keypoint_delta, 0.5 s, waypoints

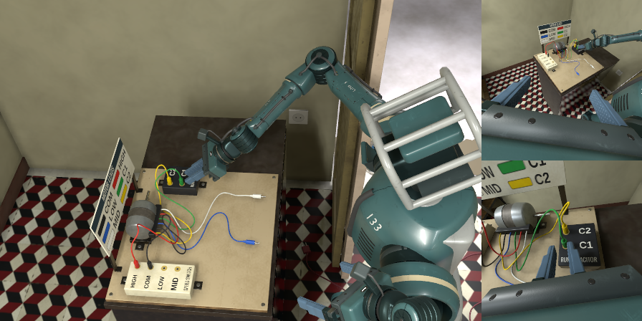R -218 1325 1099, -78 62 -8, -9 2 100, 21. L 108 1026 569, -62 52 59, 73 11 67, 110. Base. Camera 1398, -4 75 66, 100 5 0

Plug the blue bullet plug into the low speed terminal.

R513434416613581509622583509 L500500500 B500500500
